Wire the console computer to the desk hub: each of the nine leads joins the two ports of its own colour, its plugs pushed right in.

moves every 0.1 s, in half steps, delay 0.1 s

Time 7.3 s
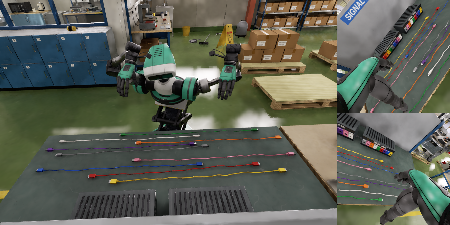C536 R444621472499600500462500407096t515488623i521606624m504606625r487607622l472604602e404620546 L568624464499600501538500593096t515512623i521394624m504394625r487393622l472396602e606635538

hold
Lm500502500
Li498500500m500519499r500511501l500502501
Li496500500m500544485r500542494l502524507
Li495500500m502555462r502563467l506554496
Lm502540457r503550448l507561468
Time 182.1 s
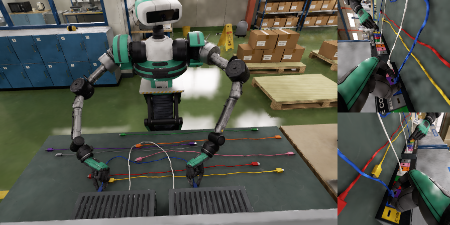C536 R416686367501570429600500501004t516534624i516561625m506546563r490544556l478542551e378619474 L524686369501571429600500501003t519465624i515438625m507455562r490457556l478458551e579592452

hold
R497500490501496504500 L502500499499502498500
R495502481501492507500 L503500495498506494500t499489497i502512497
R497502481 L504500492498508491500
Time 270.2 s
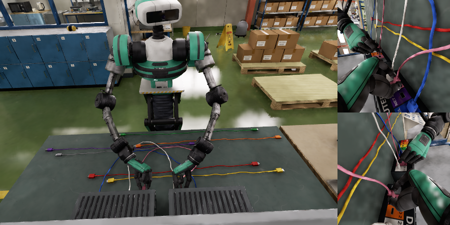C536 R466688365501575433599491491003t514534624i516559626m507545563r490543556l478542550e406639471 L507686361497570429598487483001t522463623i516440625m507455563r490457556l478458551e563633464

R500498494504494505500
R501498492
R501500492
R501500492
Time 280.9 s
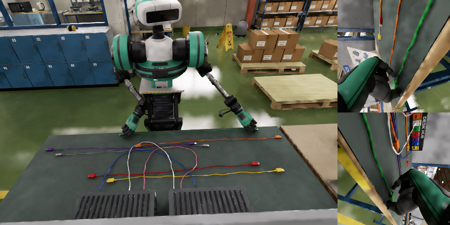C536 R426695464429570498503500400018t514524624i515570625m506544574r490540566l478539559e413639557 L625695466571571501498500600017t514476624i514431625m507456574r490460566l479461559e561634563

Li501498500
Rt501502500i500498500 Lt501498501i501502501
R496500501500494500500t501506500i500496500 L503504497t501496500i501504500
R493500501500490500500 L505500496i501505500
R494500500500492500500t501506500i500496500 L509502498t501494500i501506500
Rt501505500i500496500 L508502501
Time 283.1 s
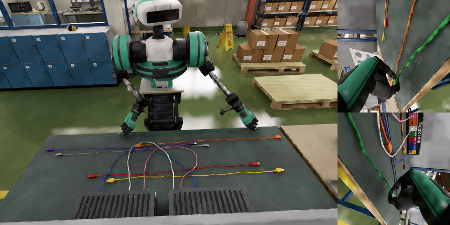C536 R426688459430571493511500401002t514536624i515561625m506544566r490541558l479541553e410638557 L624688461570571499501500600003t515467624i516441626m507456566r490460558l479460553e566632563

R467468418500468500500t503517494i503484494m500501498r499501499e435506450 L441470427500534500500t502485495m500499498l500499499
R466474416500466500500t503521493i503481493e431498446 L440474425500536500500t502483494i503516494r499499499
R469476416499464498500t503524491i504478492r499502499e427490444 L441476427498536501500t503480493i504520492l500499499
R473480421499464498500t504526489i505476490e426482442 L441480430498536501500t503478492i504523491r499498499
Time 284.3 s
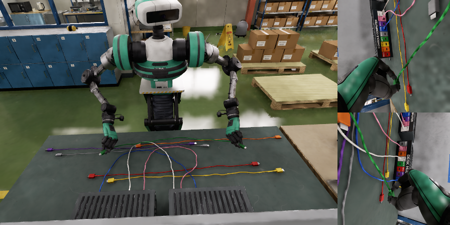C536 R412677412453571447575501434002t515536624i515561625m506545563r490543556l478542551e370625522 L585677415550571450571499570003t515466624i516441626m507455563r490457556l478458551e602619533

R512504440500464497500 L435504435500536500500e522482411
R524506438502466499500 L433506433500536500500e508496413
R535508436500466500500 L431504430498534501500e496506414
R551512436500466497500 L427508431500534503500e488514414
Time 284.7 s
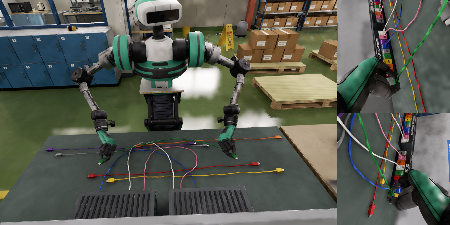C536 R414677398468571437589501455002t515536624i515561625m506545563r490543556l478542551e365617506 L570678401536571439587498549003t515466624i516441626m507455563r490457556l478458551e607616514

R563514435500466497500 L425510432500532503500
R574516436500468500500 L422512432500532503500
R579516439500470500500 L421512431500530500500
R576518439502472499500 L424514431500530500500
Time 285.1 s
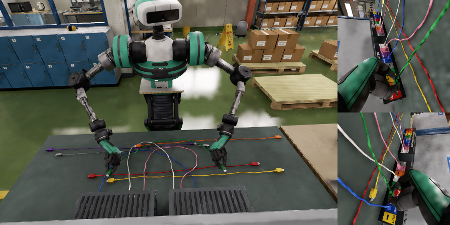C536 R427680383483570431597501477002t515536624i515561625m506545563r490543556l478542551e370618488 L554680386520571432596499527003t515466624i516441626m507455563r490457556l478458551e602620497

R565518438502472499500 L433518433501530502500
R543522446502476499500 L458522441500526500500
R521520459499480498500 L481522456500520500500
R508512478499488498500 L494512477498512501500
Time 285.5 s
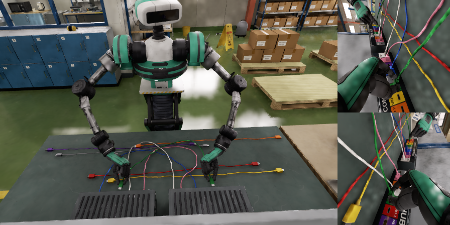C536 R440685369498571430600501497002t515536624i515561625m506545563r490543556l478542551e383623472 L540685371504571430600499505003t515466624i516441626m507455563r490457556l478458551e588628479

Rt503522491i504478491 L498502494t505473488i505527487
Rt502514495i502486495m500500499l500500499 Lt504481493i503519493m500500499r500499499
Rt502513496i502487496 Lt503486495i502514495
Lt502485495
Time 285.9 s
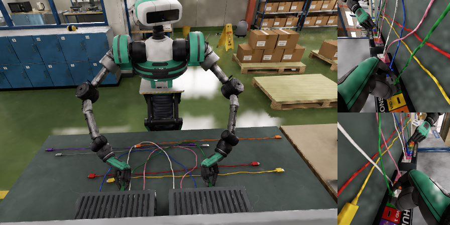C536 R441686367501571429600500501003t515535624i515561625m506545562r490543556l478542551e385624471 L539685369501571429600500501004t516467624i516441626m507455563r490457556l478458551e586629478

Rm500500501 Lt501485495
R498502494497498500500 L502500499499502498500m500500501
R493504485496496498500 L502500496499506496500
R493504482497494500500 L501502492499510496500
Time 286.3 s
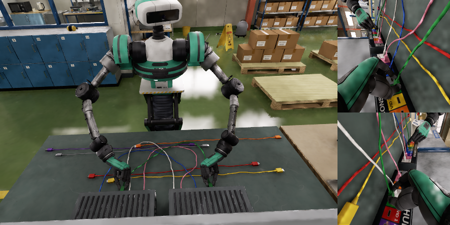C536 R441686366501570429600500502003t515535624i515562625m506545562r490543556l478542550e385625471 L539686369501570429600499501004t517467624i516440626m507455562r490456555l478458551e586629478

R497502484 L499502490499510496500
R500500487 L499502490497506497500
R499498490 L502500490
R498498491 L501500492t500486496
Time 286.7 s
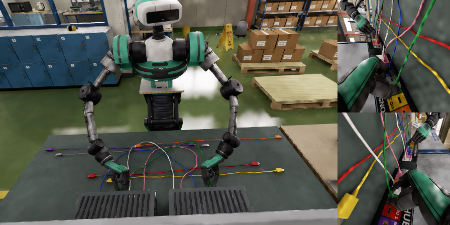C536 R440687363503569428600500504003t515535624i515562625m506545563r490543556l478542550e389626469 L539686366499569428600496495004t517467624i516440626m507455563r490456555l478458551e584629475

R501498492 L501500492
R499500490t501515495i503484495l501500501 L499500493
R498500488t501518493i503481493 L501500492
Rt501521492i503478491 L501500489
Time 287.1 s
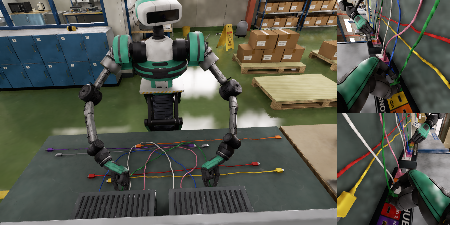C536 R440687362503569428600500504003t516535624i516562625m506545563r490543556l478542550e390626468 L540686365499569428600496495004t517467624i516441626m507455563r490456555l478458551e583629474

Rt501524490i504475489 L501500489t500483494i503516494
R498500491t502526489i505473488 L501498489500500500500t500480493i503519492
Rt503529487i506470486 Lt500477492i504522491
Lt501475490i505525489
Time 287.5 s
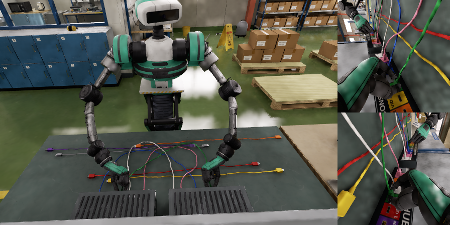C536 R440687361503569428600500504002t516536624i518561625m506545563r490543556l478542551e390626468 L540686364499570428600496494004t517467624i516441626m507455563r490456555l478458551e582629473

Lt501472488i505528487
Lt501470487i505531485
hold
R495500491499500498500t503532485i507468484 L501500492499500498500t501468485i506533483
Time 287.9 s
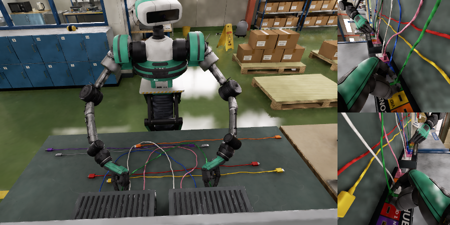C536 R440687362503569428600500505002t516536624i515561625m506545563r490543556l478542551e390626468 L540686364498570428600496494003t517466624i516441626m507455563r490456555l478458551e582629473

R495498491499498496500t503532484 L502500490500502497500t501467484i506534482
R495500488498498501500i507467483 L501500489499504496500
R495502488499498514500 L501502489499504496500
R497502487500498518500 L501502489499504496500
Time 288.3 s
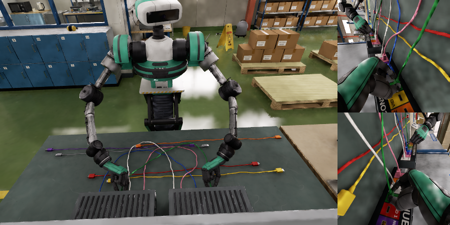C536 R440687361504569428600501506002t516536624i515561625m506545563r490543556l478542551e391626467 L540686364499570428599494492003t517466624i516441626m507455563r490456555l478458551e581629472

R497502487499498511500 L500502487499504496500
R497502487498498501500
R497500487499498490500 L498500486500502497500
L498500486500502497500
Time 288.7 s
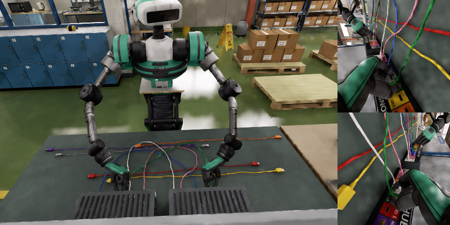C536 R440687361501569428599507509002t516536624i515561625m506545563r490543556l478542551e391625466 L540686364498569428599492490003t518466624i516441626m507455563r490456555l478458551e581628472

R497502487500500500500 L500500487
R497502487500500506500
Rt501531485
hold
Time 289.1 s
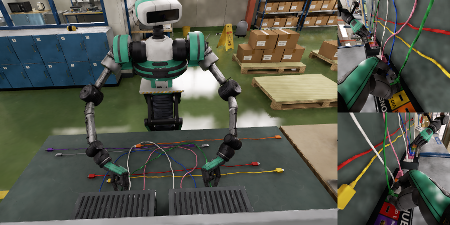C536 R440687361504570428599505510002t516536624i515561625m506545563r490543556l478542551e391626466 L540686364498570428599490488003t518465624i516441626m507455563r490456555l478458551e581628471

hold
R496500485498500501500t501533484i507466482 L500500484499502498500t499467483i506536480
R496500483498498504500t501533483i507465481 L500498482499504496500t499466483
R496500480500496506500 L499498480499504496500i507537479
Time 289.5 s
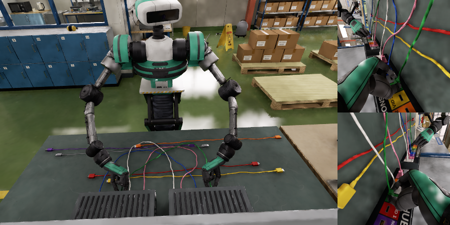C536 R440687361504570428599505510002t516536624i515561625m506545563r490543556l478542551e391626466 L540686364498570428599490488003t518465624i516441626m507455563r490456555l478458551e581628471

R495502478500496506500 L500498479499504496500
R496502477497496505500 L501500476498504494500
R496502477497498505500 L501500476498502494500
R497500474498498504500t503534482i506465482 L501500476499502496500t501466483
